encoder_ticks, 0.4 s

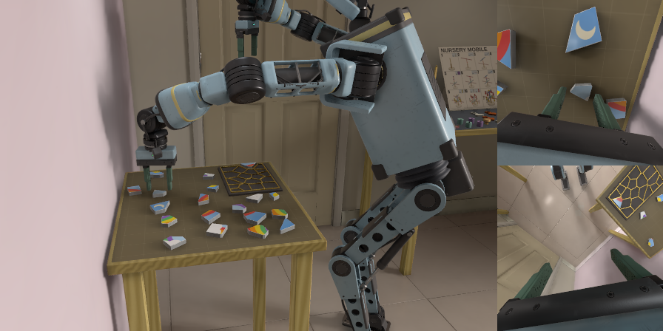R joints 134 10 -75 71 -79 112 -115, 528 -39 369, 0 0 -100, 0 100 0, 110. L joints -56 134 50 57 115 -64 -62, 596 485 30, 0 0 -100, 91 41 0, 51. Torso joints 401. Base. Camera -124 1465 542, 37 -86 -35, -92 -39 -1
3574,2165,1194,2853,1146,3322,737,110,1407,3576,2617,2694,3355,1317,1343,51,401,0,0,2048

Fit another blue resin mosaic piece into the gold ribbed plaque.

3574,2165,1194,2853,1146,3322,737,110,1387,3583,2620,2679,3359,1330,1336,51,401,0,0,2048
